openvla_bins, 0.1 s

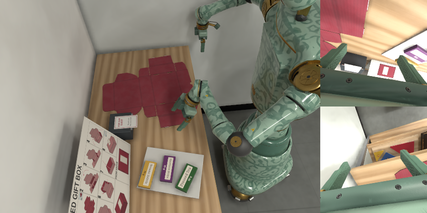R 255 -386 1575, 8 62 78, -1 78 -62, 110. L 80 57 1219, -45 64 63, 19 75 -63, 110. Base. Camera 1099, -8 -62 -78

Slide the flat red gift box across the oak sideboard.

128 128 128 128 128 128 255 128 128 128 128 128 128 255 129 127 128
